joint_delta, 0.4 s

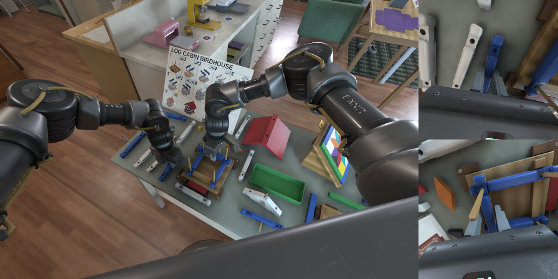R joints 85 13 -116 91 -63 -6 118, 500 -121 48, 0 0 -100, -76 65 0, 30. L joints 83 3 -121 80 -57 -1 -49, 510 67 19, 0 0 -100, -61 -79 1, 17. Torso joints 786. Base. Head -12 54. Camera 122 -15 692, 58 -12 -81, -21 -98 0

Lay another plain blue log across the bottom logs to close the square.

R533509515529477520499495 L534509520543474509541492
